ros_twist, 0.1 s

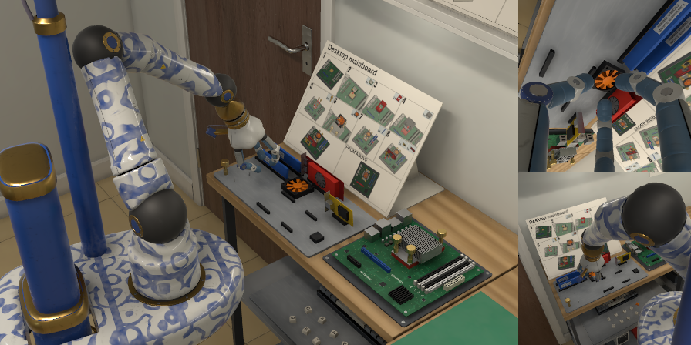R 383 291 104, 40 7 -91, 86 32 40, 28, tips 0 -22 147, 19 11 147, -19 11 147. Base. Camera -156 -1246 1212, 27 77 -57, 94 -35 -4

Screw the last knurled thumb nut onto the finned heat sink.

twist: {linear: {x: -0.080, y: 0.165, z: -0.002}, angular: {x: -0.20, y: 0.62, z: 0.36}}
gripper: {position: 0.028}
thumb: {thumb_x: 0.000, thumb_y: 0.000, thumb_z: 0.000}
index: {index_x: 0.000, index_y: 0.000, index_z: 0.000}
middle: {middle_x: 0.000, middle_y: 0.000, middle_z: 0.000}
cmd_vel: {linear: {x: 0.000, y: 0.000}, angular: {z: 0.00}}
